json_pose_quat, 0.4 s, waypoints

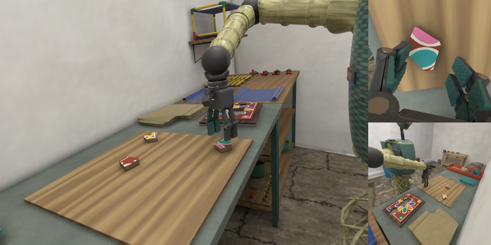R 519 -107 64, 0 -1 -100, 85 -53 1, 65. Base. Camera 328 579 344, 41 -86 -31, -91 -38 -13
{"arm": {"position": [0.519, -0.107, 0.064], "rotation": [0.005, 0.875, 0.484, -0.001], "gripper": 0.065}, "base": [0.000, 0.000, 0.000]}

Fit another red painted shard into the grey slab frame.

{"arm": {"position": [0.511, -0.087, 0.057], "rotation": [0.001, 0.866, 0.500, -0.001]}}
